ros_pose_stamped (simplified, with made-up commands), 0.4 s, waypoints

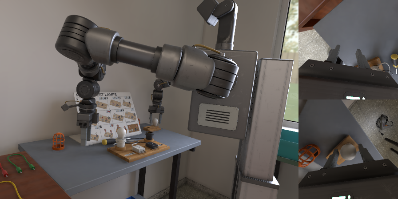R 458 -600 54, 0 0 -100, -81 -59 0, 62. L 531 159 116, 0 0 -100, 35 -94 0, 50. Base. Camera 62 834 403, 30 -95 -12, -95 -31 9
right_pose: {position: {x: 0.4583, y: -0.6000, z: 0.0536}, orientation: {x: -0.892, y: 0.452, z: 0.000, w: 0.001}}
right_gripper: {position: 0.0616}
left_pose: {position: {x: 0.5311, y: 0.1586, z: 0.1164}, orientation: {x: -0.984, y: -0.177, z: -0.001, w: 0.000}}
left_gripper: {position: 0.0501}
base: {forward: 0.0000, left: 0.0000, turn_left: 0.000}

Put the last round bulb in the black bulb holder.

right_pose: {position: {x: 0.4583, y: -0.5998, z: 0.0533}, orientation: {x: -0.892, y: 0.452, z: 0.000, w: 0.001}}
right_gripper: {position: 0.0391}
left_pose: {position: {x: 0.5312, y: 0.1587, z: 0.1164}, orientation: {x: -0.984, y: -0.177, z: -0.002, w: 0.000}}
